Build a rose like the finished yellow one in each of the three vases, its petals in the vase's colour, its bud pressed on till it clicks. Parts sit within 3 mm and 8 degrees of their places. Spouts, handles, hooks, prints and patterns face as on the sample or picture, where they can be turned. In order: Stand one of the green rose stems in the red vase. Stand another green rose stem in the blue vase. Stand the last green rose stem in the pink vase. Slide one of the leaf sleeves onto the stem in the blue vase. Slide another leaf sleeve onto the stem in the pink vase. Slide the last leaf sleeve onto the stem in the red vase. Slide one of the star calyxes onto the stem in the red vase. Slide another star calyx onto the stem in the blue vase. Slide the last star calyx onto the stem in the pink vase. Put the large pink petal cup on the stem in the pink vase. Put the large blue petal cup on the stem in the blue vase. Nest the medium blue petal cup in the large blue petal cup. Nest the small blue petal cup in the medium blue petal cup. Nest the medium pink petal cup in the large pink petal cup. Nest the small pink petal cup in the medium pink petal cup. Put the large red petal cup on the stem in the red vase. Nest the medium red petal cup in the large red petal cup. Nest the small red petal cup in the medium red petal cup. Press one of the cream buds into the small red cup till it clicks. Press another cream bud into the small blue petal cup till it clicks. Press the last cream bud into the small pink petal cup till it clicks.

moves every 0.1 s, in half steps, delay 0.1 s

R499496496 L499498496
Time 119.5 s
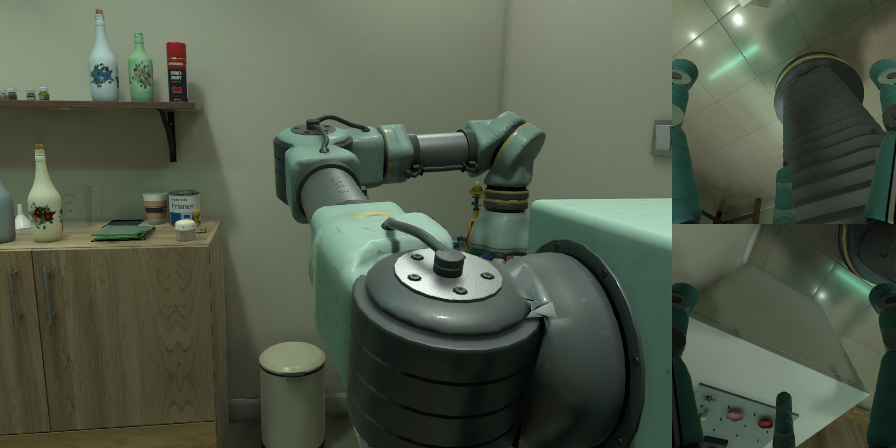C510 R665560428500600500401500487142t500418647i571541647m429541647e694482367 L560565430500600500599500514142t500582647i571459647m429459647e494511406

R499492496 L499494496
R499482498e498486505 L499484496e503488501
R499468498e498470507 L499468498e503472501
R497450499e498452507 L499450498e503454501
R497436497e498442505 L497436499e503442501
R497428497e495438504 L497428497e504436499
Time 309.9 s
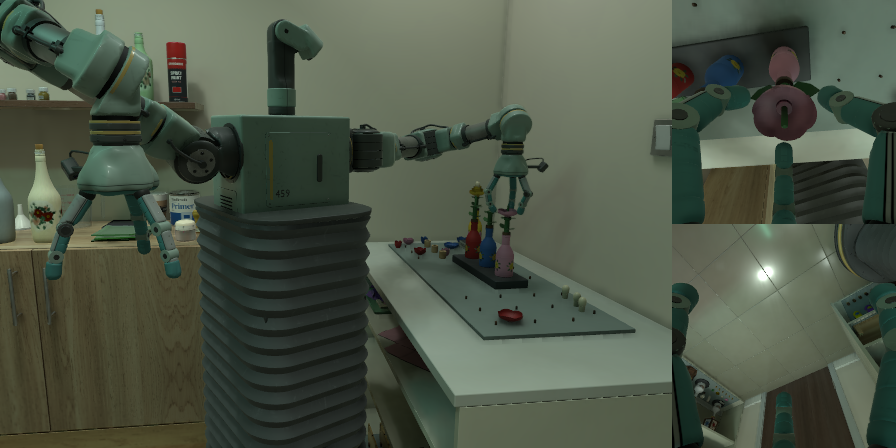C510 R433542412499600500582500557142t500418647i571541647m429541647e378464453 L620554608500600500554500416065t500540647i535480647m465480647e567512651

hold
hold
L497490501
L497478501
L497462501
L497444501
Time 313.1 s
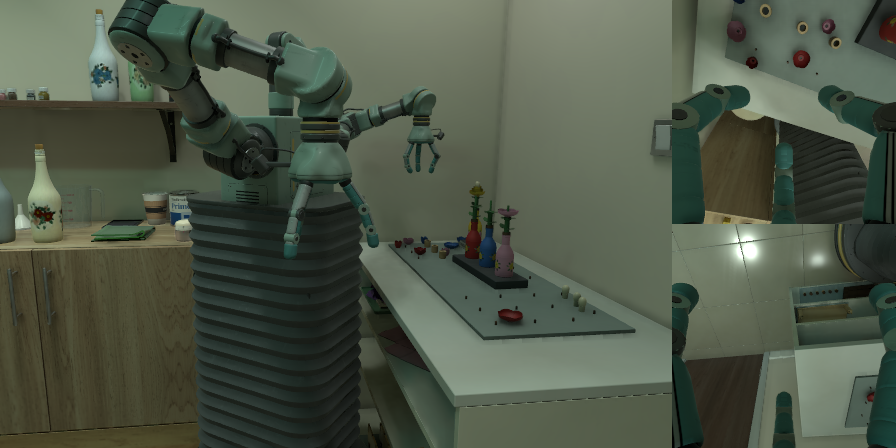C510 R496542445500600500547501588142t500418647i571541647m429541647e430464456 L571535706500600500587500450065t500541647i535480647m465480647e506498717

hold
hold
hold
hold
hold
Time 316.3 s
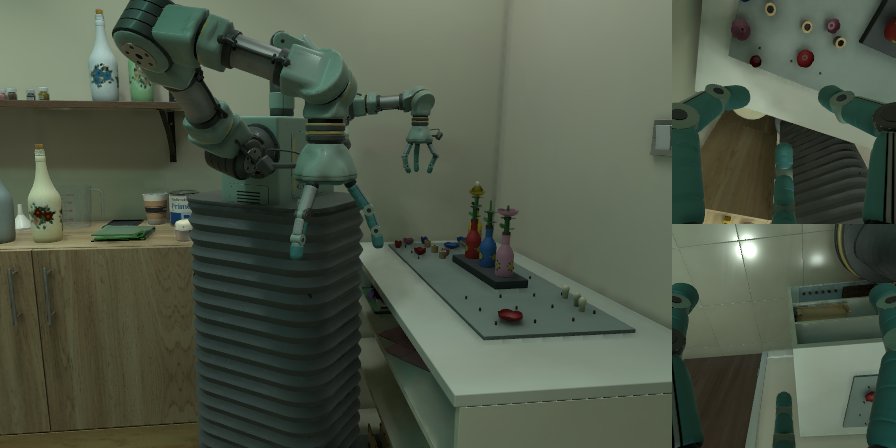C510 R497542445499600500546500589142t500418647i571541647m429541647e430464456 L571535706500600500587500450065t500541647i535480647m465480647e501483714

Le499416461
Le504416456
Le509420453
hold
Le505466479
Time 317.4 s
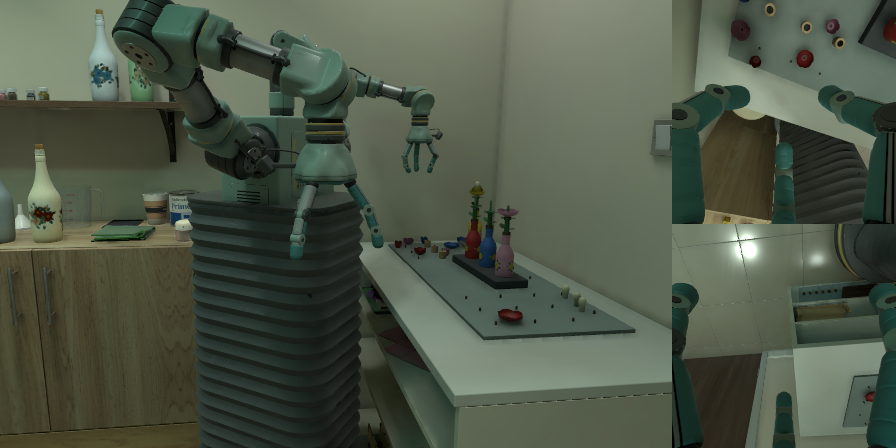C510 R497542445500600500546500589142t500418647i571541647m429541647e430464456 L571535706500600500587500451065t500541647i535480647m465480647e502462704

L532526512500490500500
L540542514500480500500
L540550514500470500500
L538552513500462500500
L534550512500456498500
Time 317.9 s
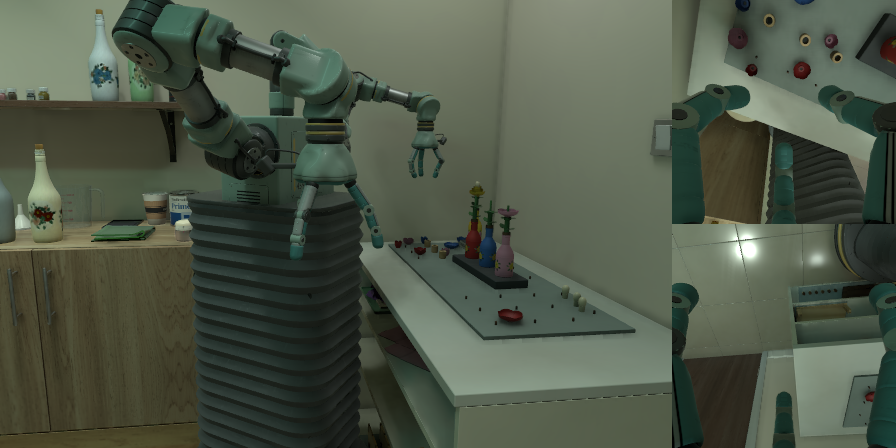C510 R497542445500600500546500589142t500418647i571541647m429541647e430464456 L577541708500600500591500458065t500541647i535480647m465480647e508466705

L533550510500452498500
L531550509500452498500
L531550509500452500500
L531550509500452500500
L531550509500450500500
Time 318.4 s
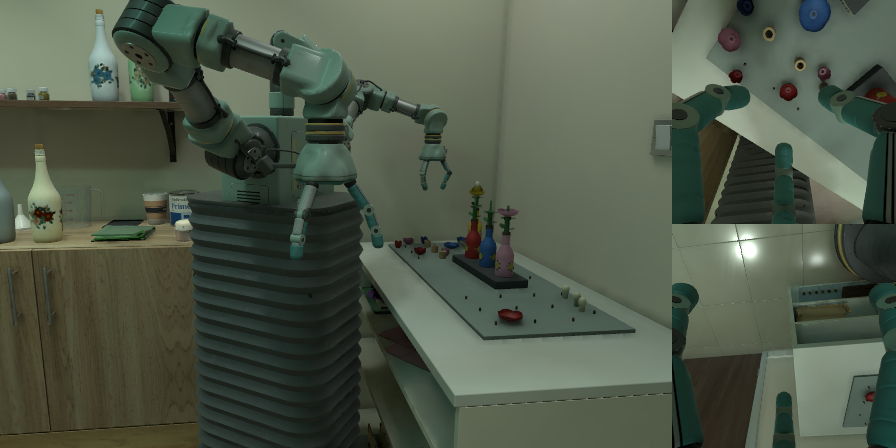C510 R497542445500600500546500589142t500418647i571541647m429541647e430464456 L584551710500600500599500489065t500541647i535480647m465480647e516472707

L531550509500450500500
L530550511500450500500
L528550511500452500500
L528550511500452498500
L529550509500452498500
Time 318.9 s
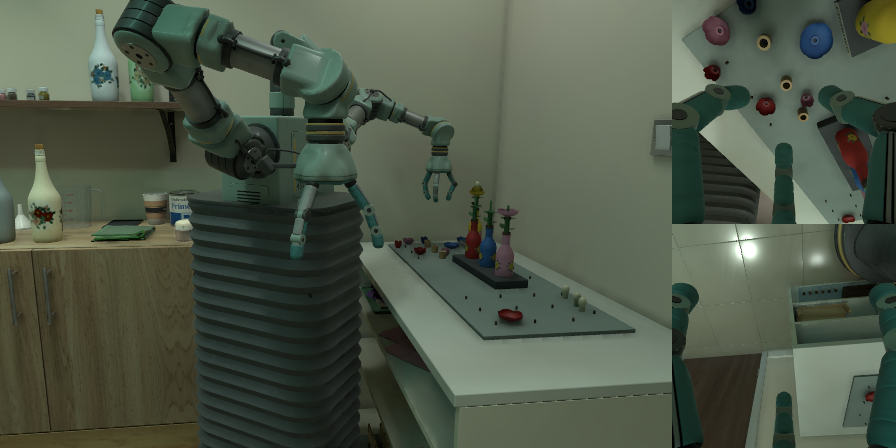C510 R497542445499600500546500589142t500418647i571541647m429541647e430464456 L591562713499600499597501523065t500541647i535480647m465480647e524480708

L529550509500450498500
L529552509500450500500
L527552509502450500500
L527552509502452500500
L527552509500452500500
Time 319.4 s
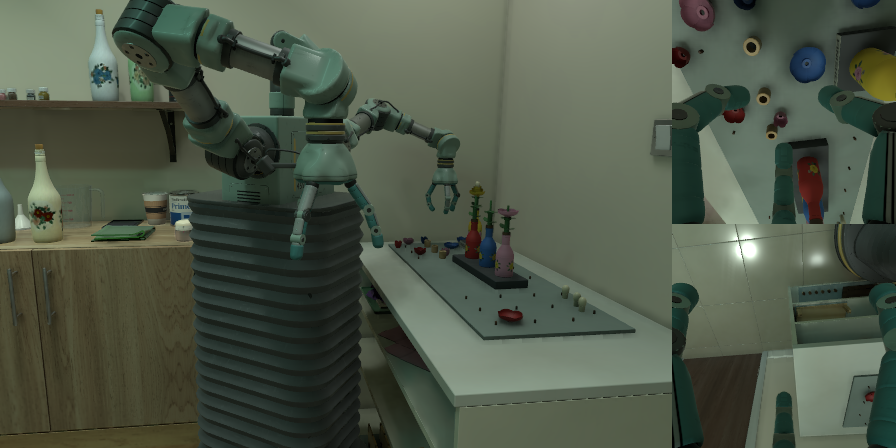C510 R497542445500600500546500589142t500418647i571541647m429541647e430464456 L597573715500600499584501555065t500541647i535480647m465480647e531489708

L525554508500452500500
L523556508500452498500
L523564508500454498500
L523570508500458498500
L519568507500470500500
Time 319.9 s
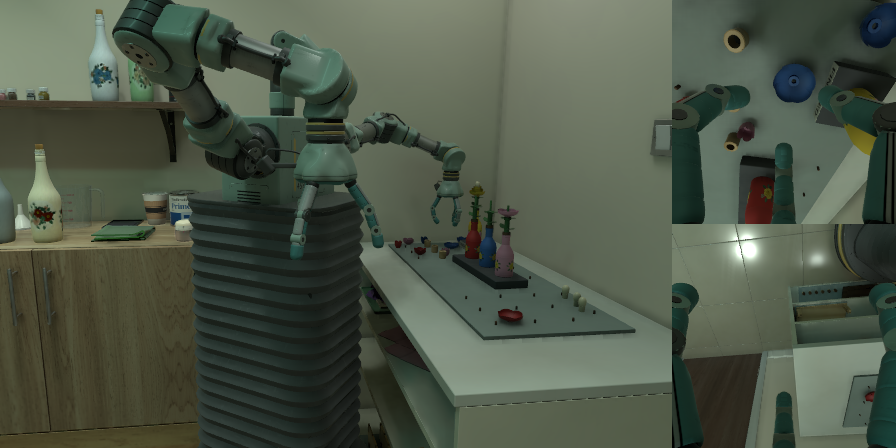C510 R497542445499600500546500589142t500418647i571541647m429541647e430464456 L602584716500600500561500579065t500541647i535480647m465480647e537500708

L511558505500482500500
L506536501
hold
hold
hold
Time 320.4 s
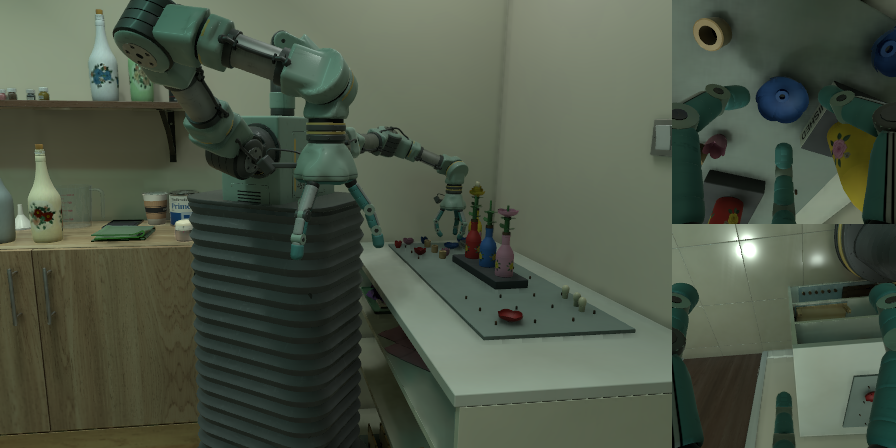C510 R497542445499600500546500589142t500418647i571541647m429541647e430464456 L605596717500600499549501587065t500541647i535480647m465480647e540511707

hold
hold
L497510497
L497522495
L496534493502500500500
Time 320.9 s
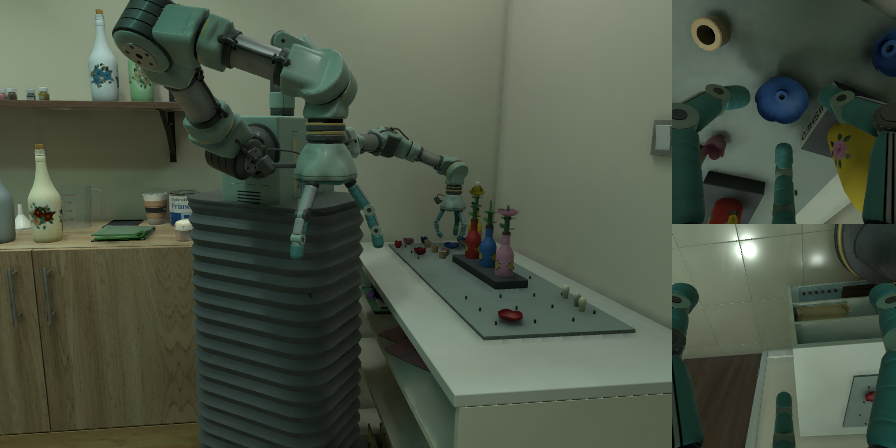C510 R497542445500600500546500589142t500418647i571541647m429541647e430464456 L605596717500600499550500587065t500541647i535480647m465480647e540511707

L497536495
L497532497
L496526499
L496516499
hold
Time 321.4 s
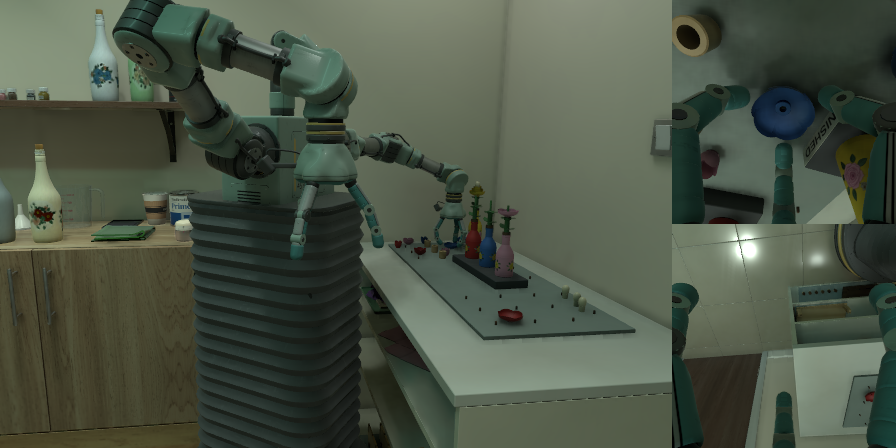C510 R497542445499600500546500589142t500418647i571541647m429541647e430464456 L605603716500600500550500587065t500541647i535480647m465480647e541516706

hold
L498496500
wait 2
Lt500495500i496502500m504503500
hold
Lt500495500i496503500m504503500
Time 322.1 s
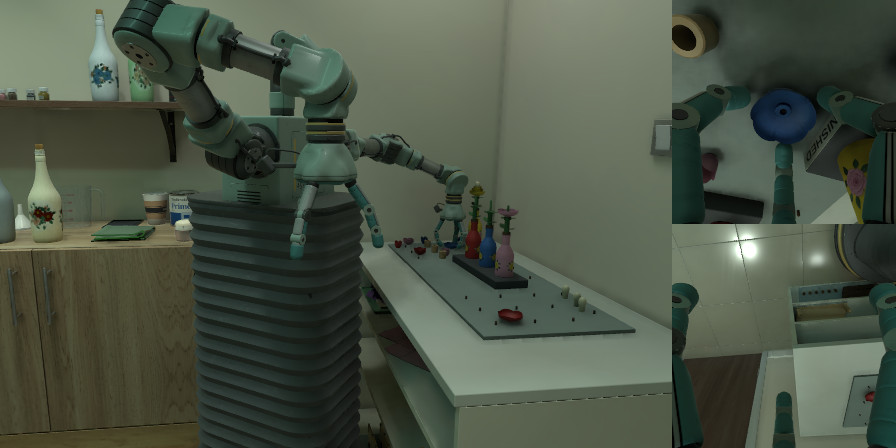C510 R497542445499600500546500589142t500418647i571541647m429541647e430464456 L605604716500600500550500587061t500538647i534481647m466481647e541517706

Lt500495500i496503500m504502500
Lt500498500i498501500m502501500
Lt500499500m502501500
Lt500498500i498501500m502501500
hold
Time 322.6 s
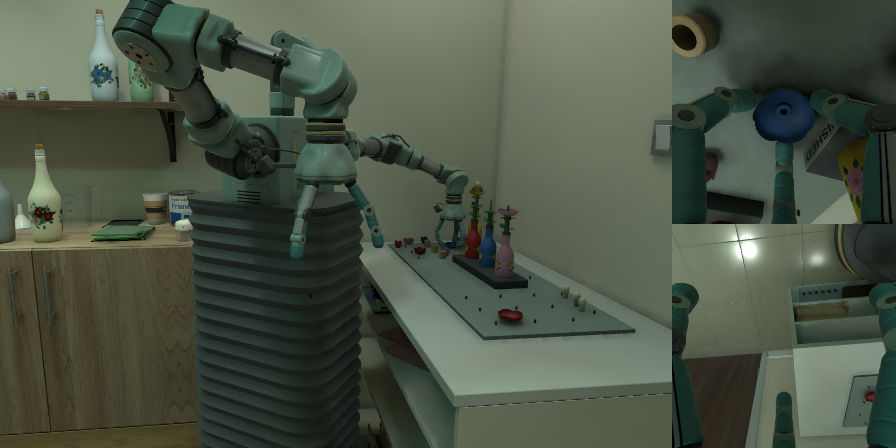C510 R497542445499600500546500589142t500418647i571541647m429541647e430464456 L605604716500600500550500587052t500534647i530483647m470483647e541517706

hold
hold
hold
hold
L496490499
L496476499
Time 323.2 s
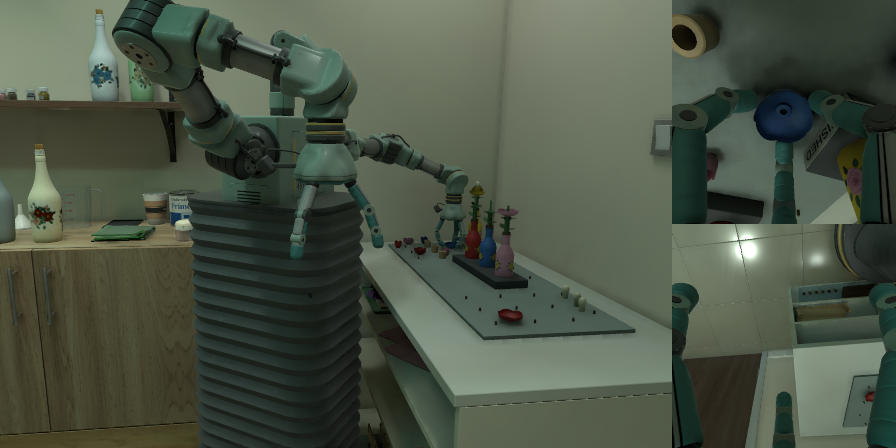C510 R497542445499600500546500589142t500418647i571541647m429541647e430464456 L605604716500600500550500587050t500532647i529483647m471484647e541517706

L497454497
L498430493t500499500i498501500m502501500
L500406484500496500500
L502388474500492500500
L504378460500488500500
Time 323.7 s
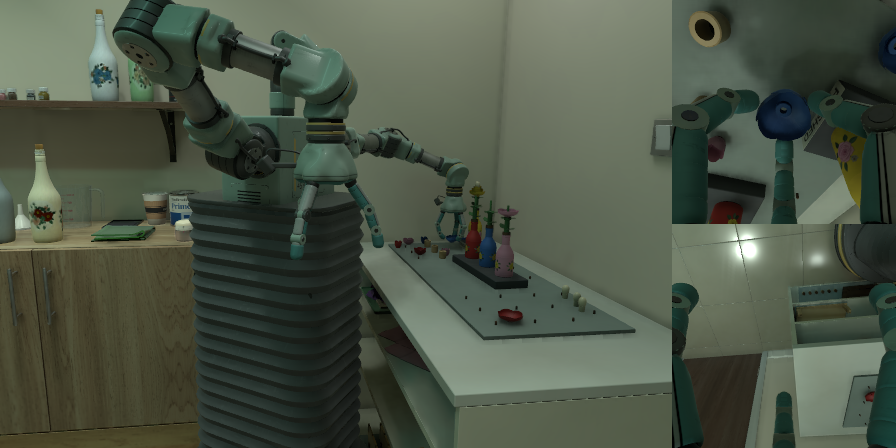C510 R497542445499600500546500589142t500418647i571541647m429541647e430464456 L606595716500600500549500587047t500531647i528484647m472484647e540511707

L504374448498486500500e487452503
L506376433500484500500
L506382423500482500500
L508388414500480500500
L510396406500480500500
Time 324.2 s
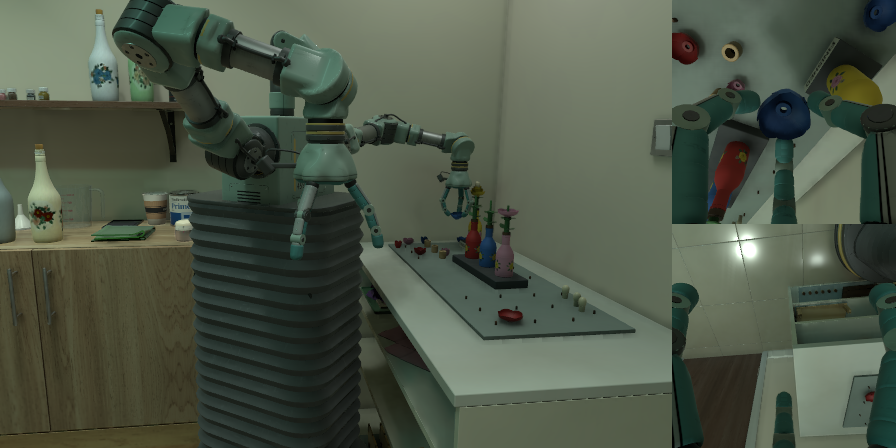C510 R497542445499600500546500589142t500418647i571541647m429541647e430464456 L607571705500600500540500591047t500531647i527484647m473485647e538500707

L512402400498480500500e526474479
L513408396498480500500
L512414392498482500500
L514418384500482500500
L515422380500482500500
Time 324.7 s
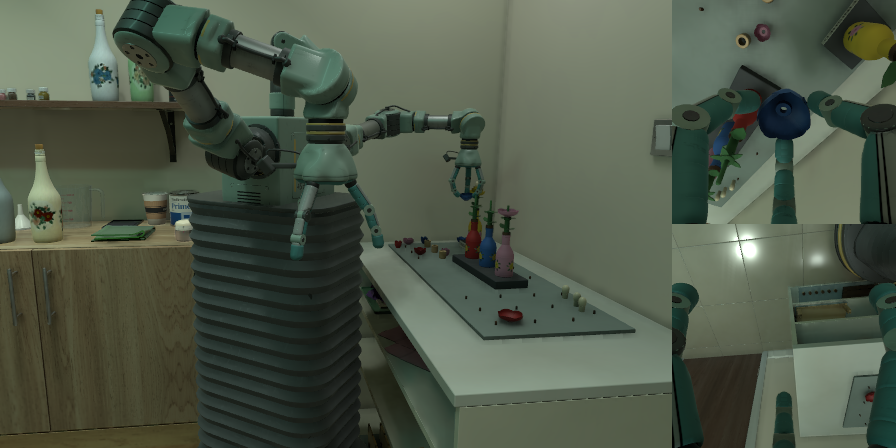C510 R497542445499600500546500589142t500418647i571541647m429541647e430464456 L610552686500600500527500596047t500531647i527484647m473485647e542494703

L515426378498482500500
L515430376498482500500
L515432376498482500500
L516438374498482500500
L516444372498482500500
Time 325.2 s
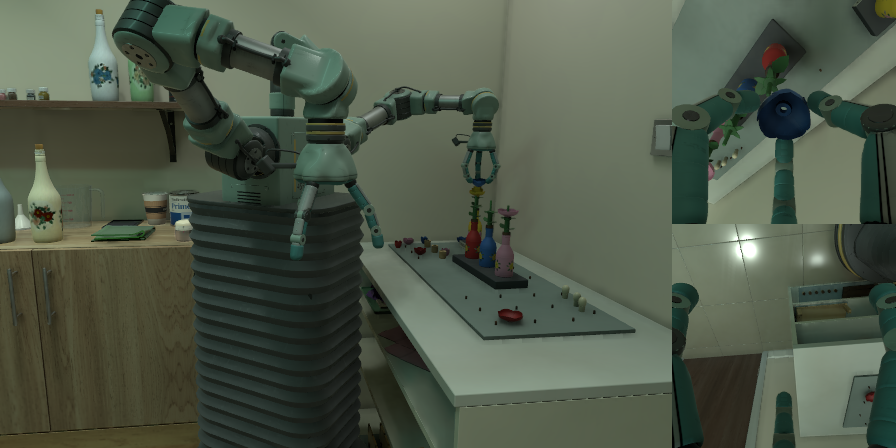C510 R497542445499600500546500589142t500418647i571541647m429541647e430464456 L614538661499600501515499599047t500531647i527484647m473485647e550479691

L516462374498484500500e548462421
L515486380
L511512402498492500500
L507532438
L503534470
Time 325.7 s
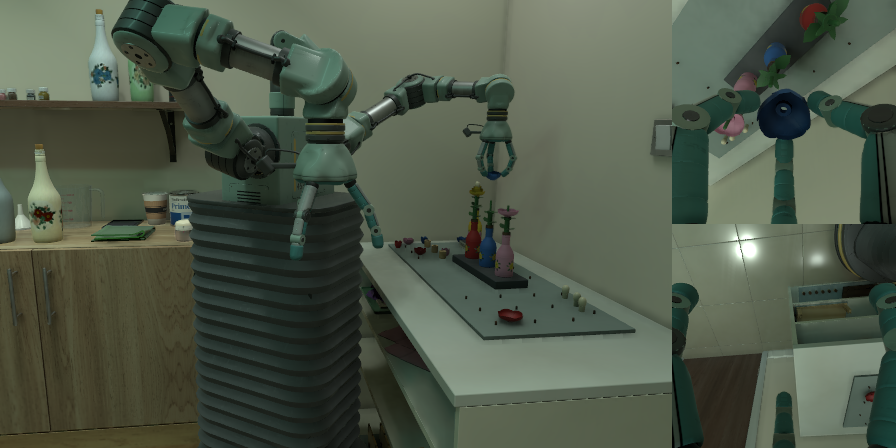C510 R497542445500600500546500589142t500418647i571541647m429541647e430464456 L617532637499600501505500600047t500531647i527484647m473485647e559471676

hold
L498508500
hold
hold
hold
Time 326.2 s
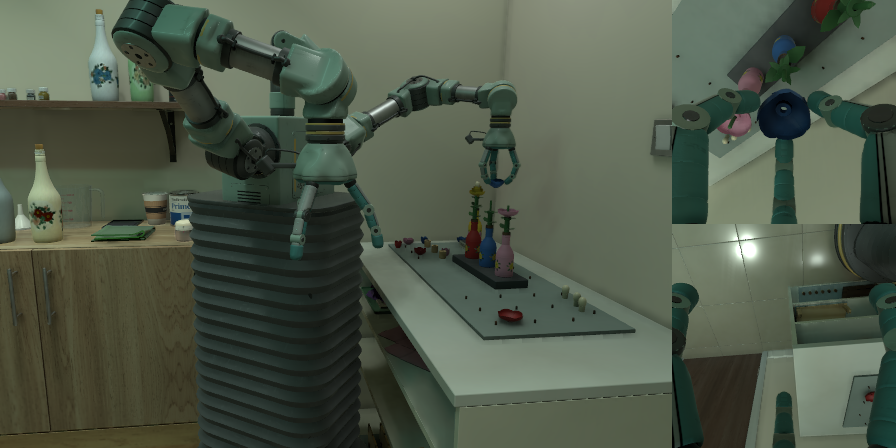C510 R497542445500600500546500589142t500418647i571541647m429541647e429464456 L618536633500600500504500600047t500531647i527484647m473485647e561472674

L493510502
L490522508
L485536511
L485544511
L486542509
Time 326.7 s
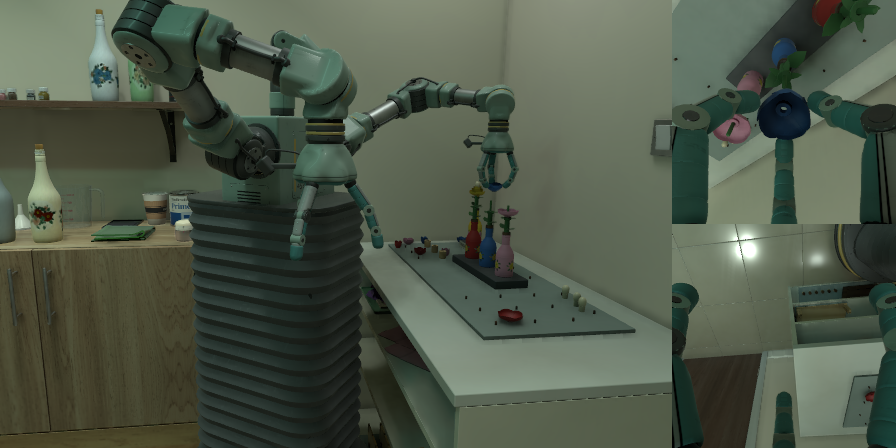C510 R497542445500600500546500589142t500418647i571541647m429541647e429464456 L617540633500600500504500600047t500531647i527484647m473485647e561474676

L491536504
L495528503
L498524501
L498530501
L498538501e510522500
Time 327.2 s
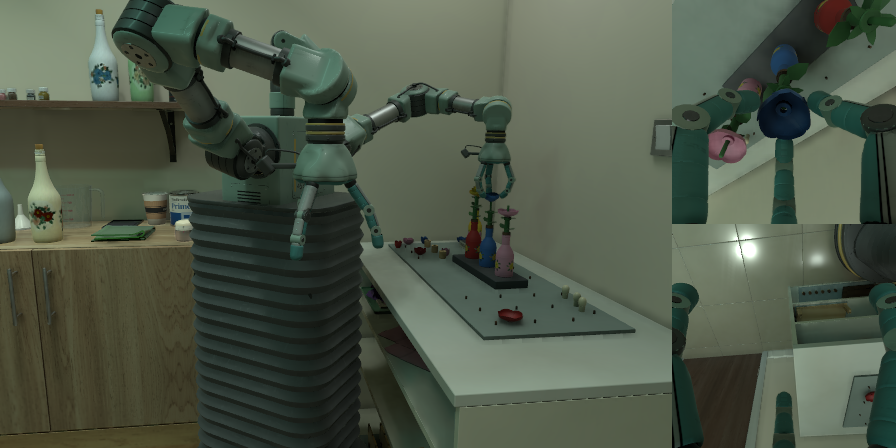C510 R497542445500600500546500589142t500418647i571541647m429541647e429464456 L616547634499600500504500600047t500531647i527484647m473485647e561477678

L498538501e513524499
L498532500e510522500
L498520500500500498500
hold
hold
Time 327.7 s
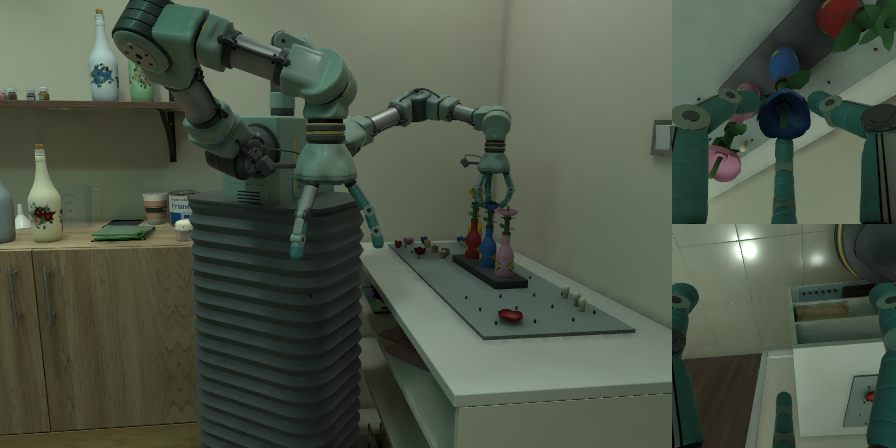C510 R497542445500600500546500589142t500418647i571541647m429541647e429464456 L616554634500600500504500600047t500531647i527484647m473485647e563481679

Lt500499500
L498498501
hold
hold
Lm501500500
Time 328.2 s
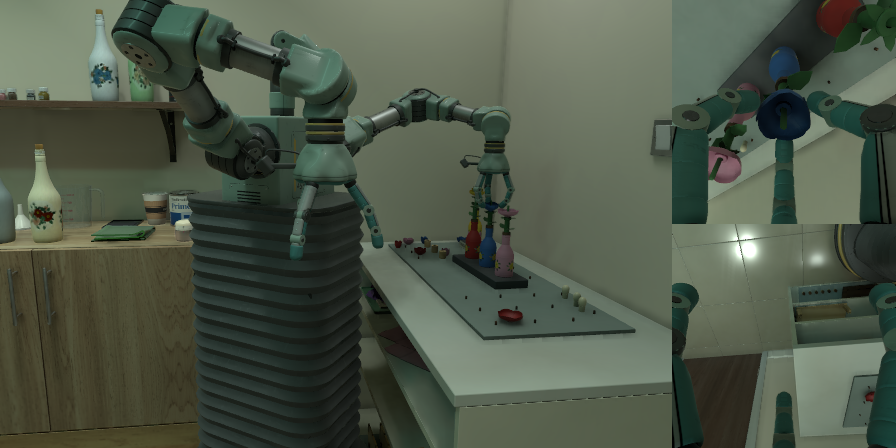C510 R497542445500600500546500589142t500418647i571541647m429541647e429464456 L616554634500600500504500600047t500531647i528484647m473485647e563481679

L499498504
hold
hold
hold
hold
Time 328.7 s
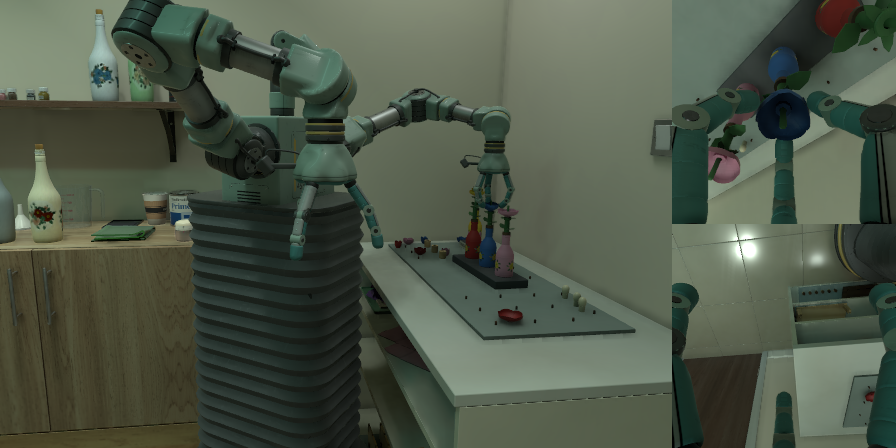C510 R497542445500600500546500589142t500418647i571541647m429541647e429464456 L616554634500600500504500600047t500531647i528484647m473484647e563481679

Lt500502500i501499500m499499500
Lt500507500i505497500m495497500
Lt500510500i507496500m492495500
Li506496500
hold
hold
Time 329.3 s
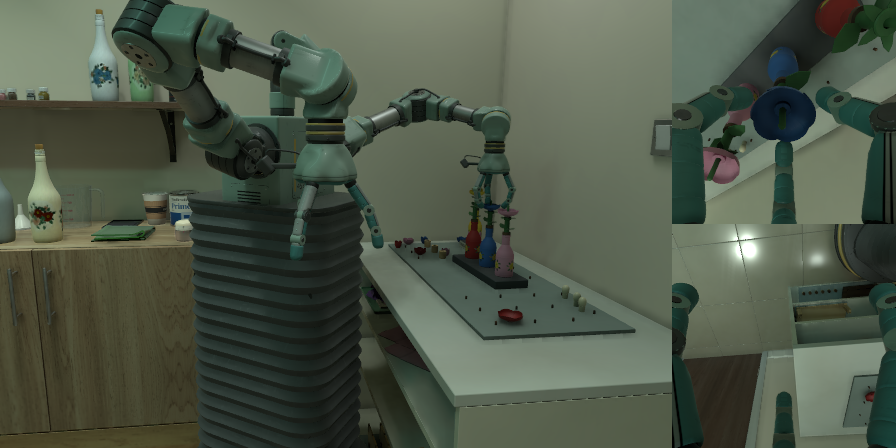C510 R497542445499600500546500589142t500418647i571541647m429541647e429464456 L616555634500600500504500600062t500540647i534481647m466480647e563481679

hold
hold
hold
L496496499
L494484501
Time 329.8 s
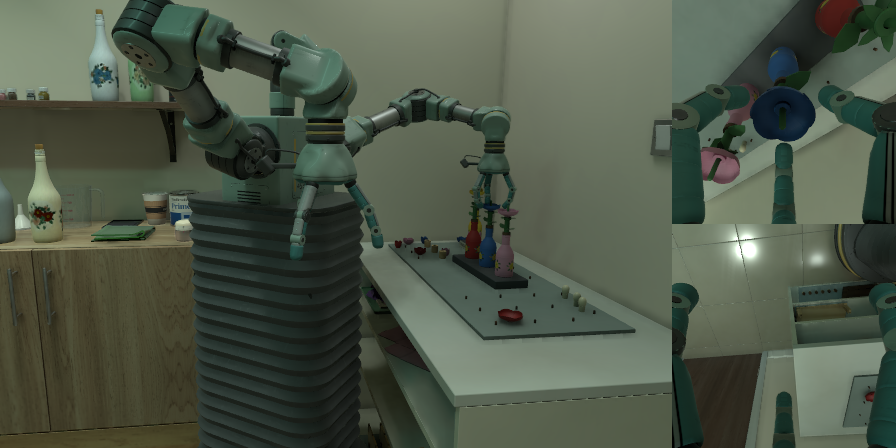C510 R497542445500600500546500589142t500418647i571541647m429541647e429464456 L616554634500600500504500600066t500541647i535479647m465480647e563481679

L487468503
L473448508
L456432518
L446420538500498500500
L440414560502496499500
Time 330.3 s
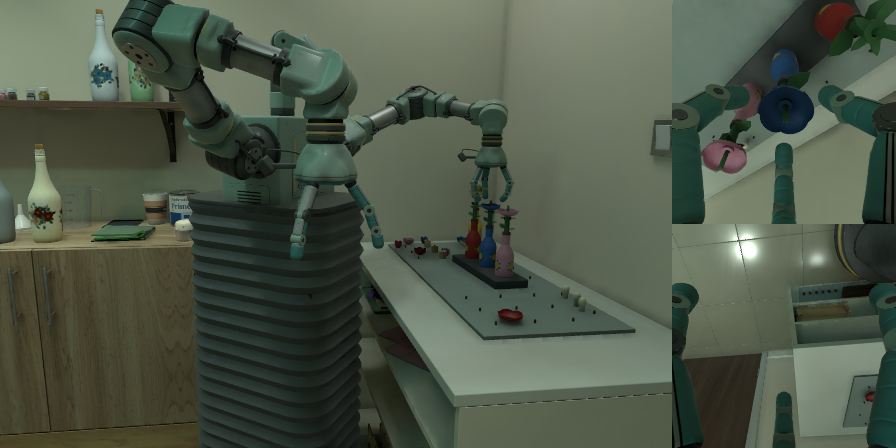C510 R497542445499600500546500589142t500418647i571541647m429541647e429464456 L613548635500600500504500600066t500541647i535479647m465480647e560479681

L445416583503494497500
L452424604503492497500
L463436619503490497500e433518566
L471448629503488497500
L480460635505488495500
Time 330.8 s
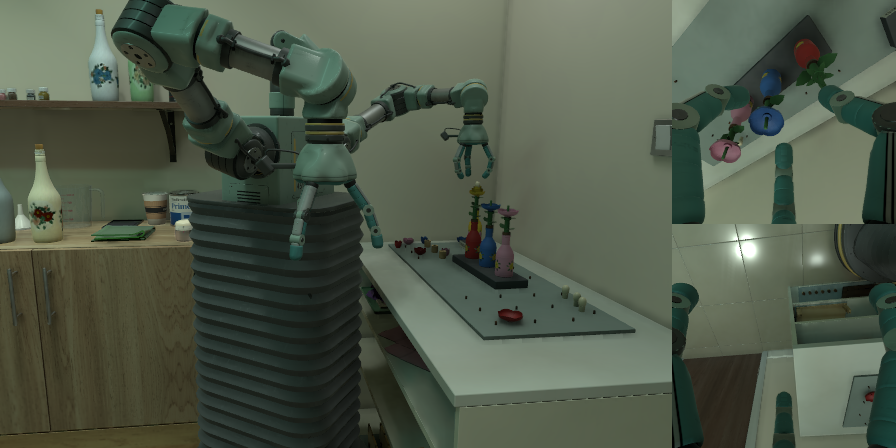C510 R497542445500600500546500589142t500418647i571541647m429541647e429464456 L603533651503600501500499600066t500541647i535479647m465480647e546478695

L485468638505488495500
L491474640505488495500
L495480641505488495500
L498486644505488495500
L502492645506488493500
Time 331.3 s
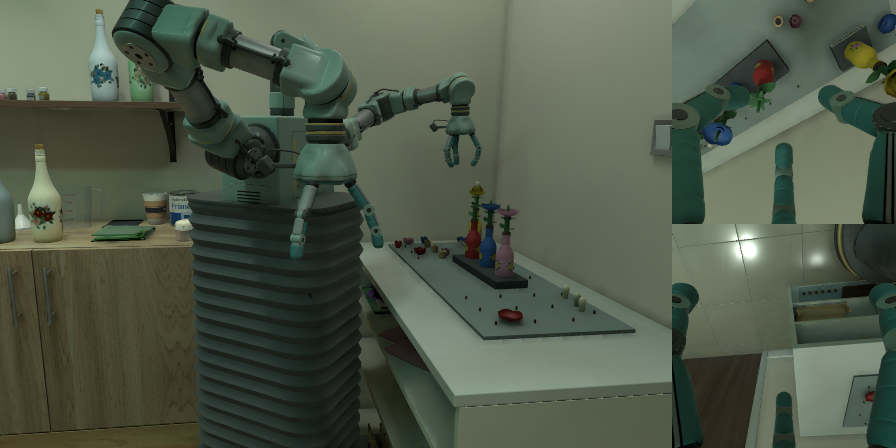C510 R497542445500600500546500589142t500418647i571541647m429541647e430464456 L601526678506600503492498600066t500541647i535479647m465479647e534482704

L507502644506488493500
L509514640506488493500
L512530637503488495500
L516544631504488493500
L518562620504488493500e514550512
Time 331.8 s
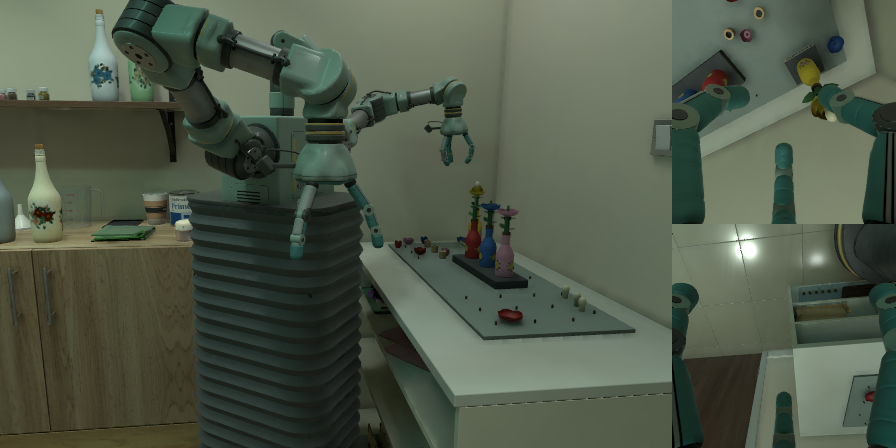C510 R497542445500600500546500589142t500418647i571541647m429541647e430464456 L602528707510599506483496599066t500541647i535479647m465479647e528484708

L521578610504488493500
L525594594504488493500
L527604583504490493500
L529614567504490493500
L530620557504488493500
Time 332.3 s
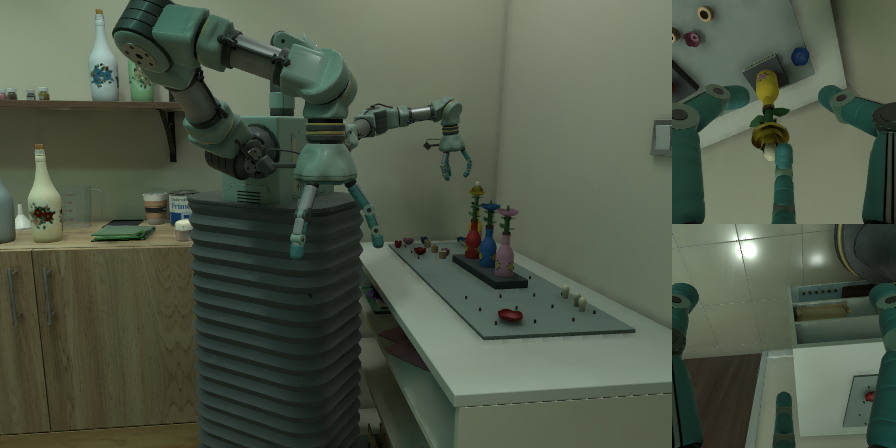C510 R497542445500600500546500589142t500418647i571541647m429541647e430464456 L607544729514599508475496597066t500541647i535479647m465479647e531495710

L531624542504488493500
L531626534504488493500
L531628526503490495500
L530630520503492495500
L528626513501494496500
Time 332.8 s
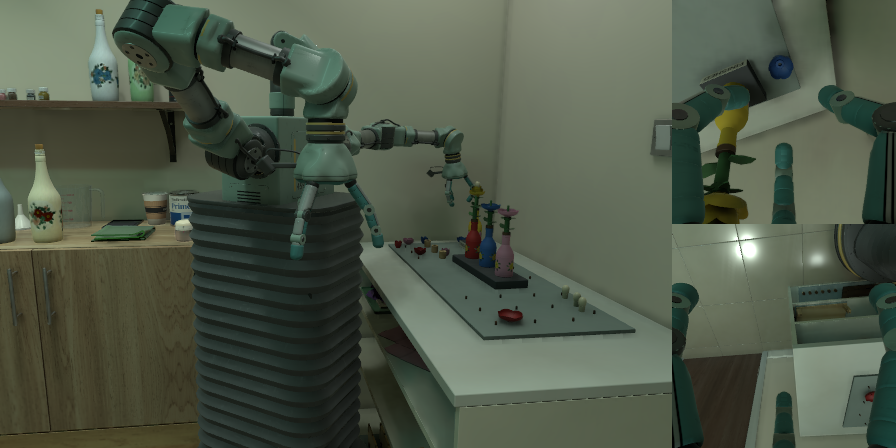C510 R497542445500600500546500589142t500418647i571541647m429541647e430464456 L614569738518598511468495595066t500541647i535479647m465479647e537508708

L527620509501496496500
L520596503
L514570501
L506538499
L502516499
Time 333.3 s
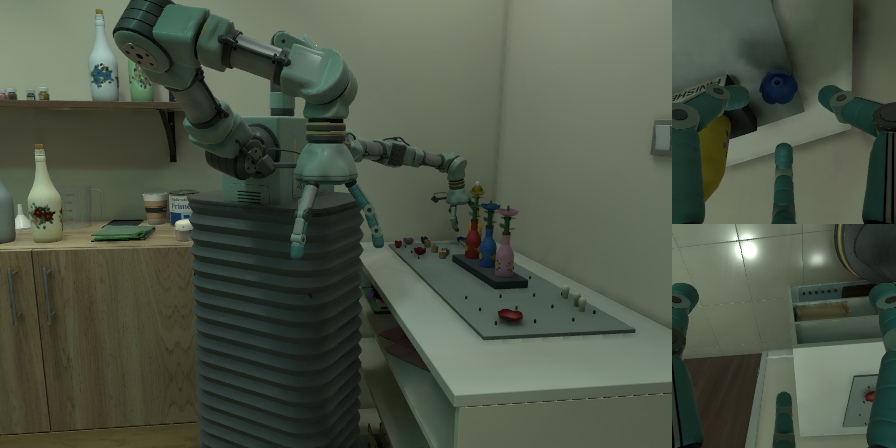C510 R497542445499600500546500589142t500418647i571541647m429541647e430464456 L620592740519597512465496594066t500541647i535479647m465479647e546522703

hold
hold
hold
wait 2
L497496497
L495494497
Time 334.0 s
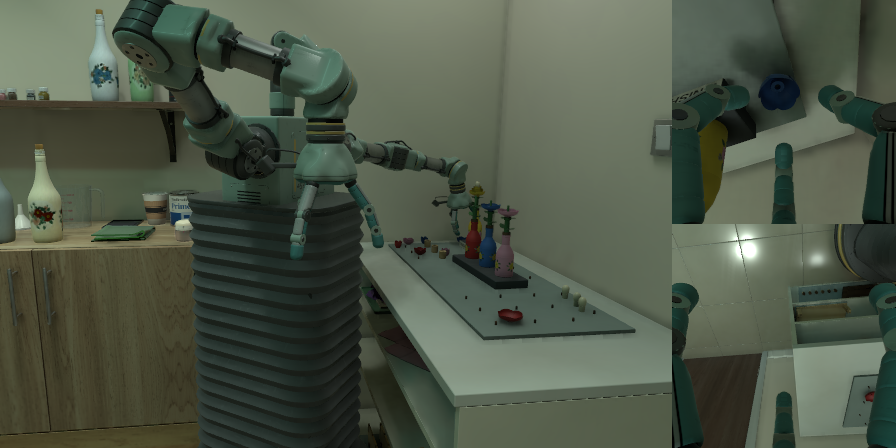C510 R497542445499600500546500589142t500418647i571541647m429541647e430464456 L621595740520597512465495594066t500541647i535479647m465479647e547524701

hold
hold
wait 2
L498508500t500494500i495503500m505503500
L500522502
L500534500t500499500i499501500m501501500
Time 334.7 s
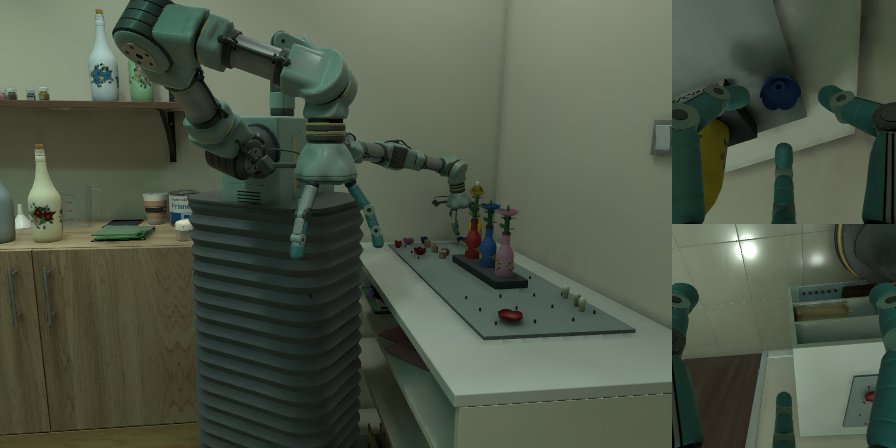C510 R497542445499600500546500589142t500418647i571541647m429541647e430464456 L620595740519597512465495594064t500540647i534480647m465480647e547523702

L498538500t500498499i498502499m502501499
L498532500t500499500i499501500m501501500
L496528499t500498500
hold
hold
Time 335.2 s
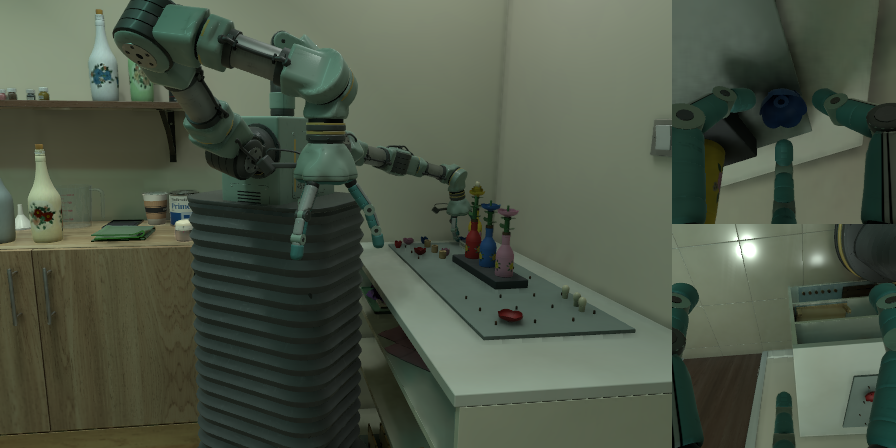C510 R497542445499600500546500589142t500418647i571541647m429541647e430464456 L621602740520597512465496594055t500535647i531482647m469482647e549528699

hold
hold
Lt500495500i496502500m504502500
Li495503500m505503500
Lt500495500i495503500m505503500
Lt500495500i495503500m505503500
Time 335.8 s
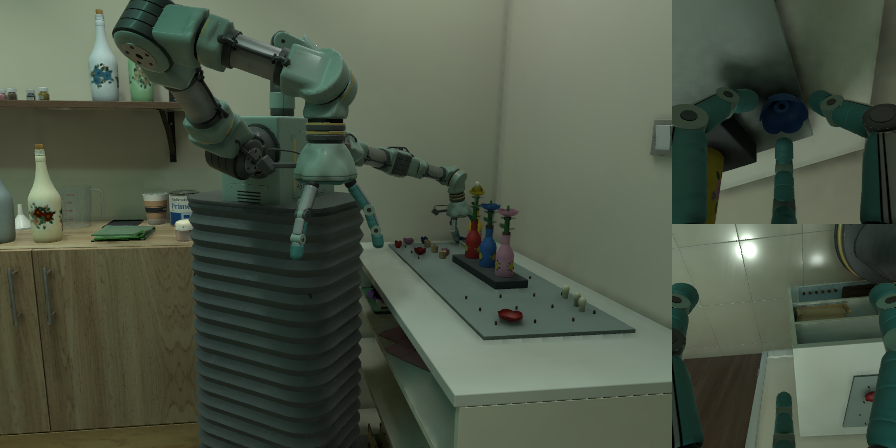C510 R497542445499600500546500589142t500418647i571541647m429541647e430464456 L621603740520597512465495594048t500531647i528484647m472484647e550529699

Lt500499499i498501499m502501499
Lt500495499i494503498m506503498
Lt500493498i491505497m509505497
Lt500493498
Li495503498m506504498
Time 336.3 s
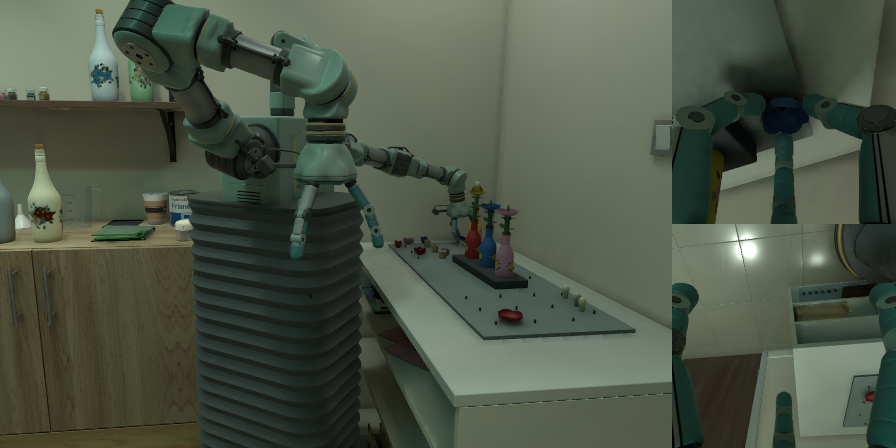C510 R497542445499600500546500589142t500418647i571541647m429541647e430464456 L621603740520597512465495594036t500526646i522487646m477487646e550529699

hold
L496494499
L496482499m507504497
L496462499
L496434499
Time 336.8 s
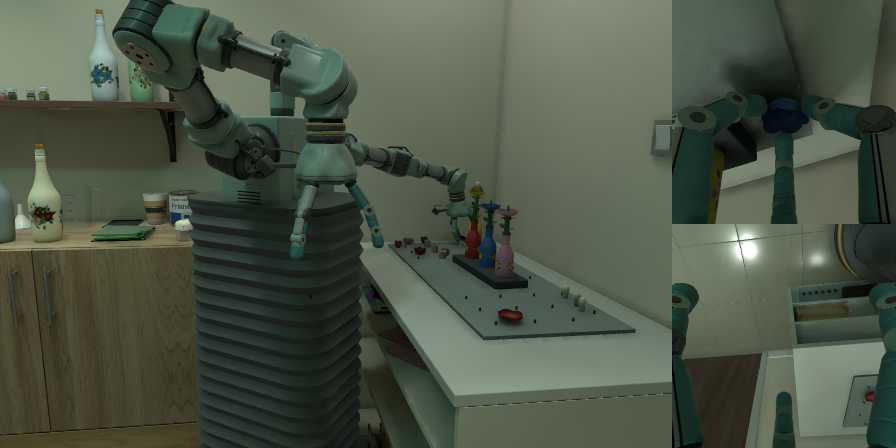C510 R497542445499600500546500589142t500418647i571541647m429541647e430464456 L621602740519597512465495594035t500525646i522487646m477487646e550529699

L497408497500502500500i494504498
L497382495500506500500
L498364491500512500500
L497354487500518502500t500495499m508505497
L496350483500522502500
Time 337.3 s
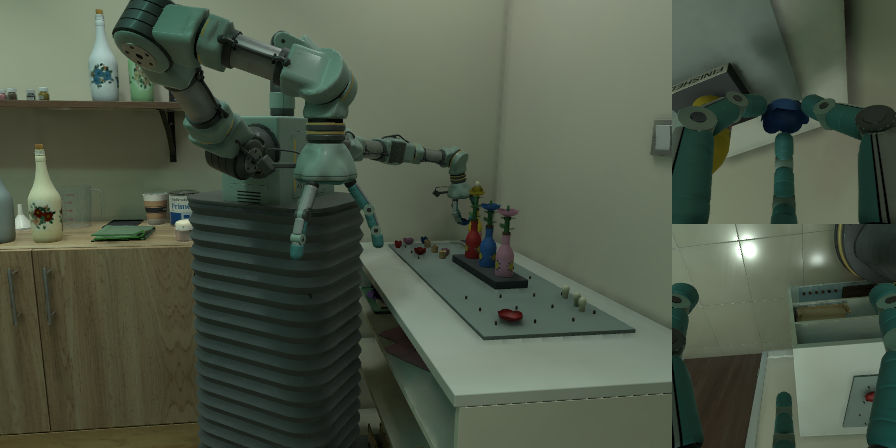C510 R497542445499600500546500589142t500418647i571541647m429541647e430464456 L621582739520597511469495595035t500525646i522488646m477487646e546519703

L495350478500524502500
L494350474500524500500
L494352466500524500500
L494360457500524502500
L496384458500520502500
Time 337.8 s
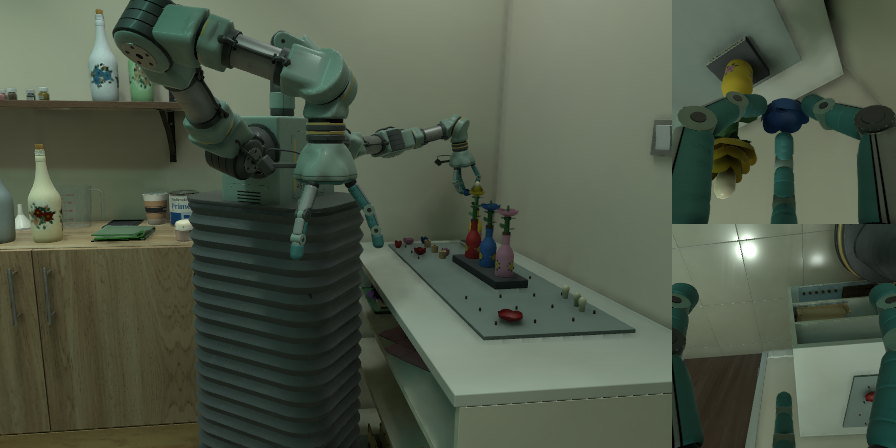C510 R497542445499600500546500589142t500418647i571541647m429541647e430464456 L620553734520598508485495599035t500525646i522488646m477487646e544512704

L497412462500516502500
L496434466500512500500
L495442468500512500500
L493444468500510500500
L494436455500514500500
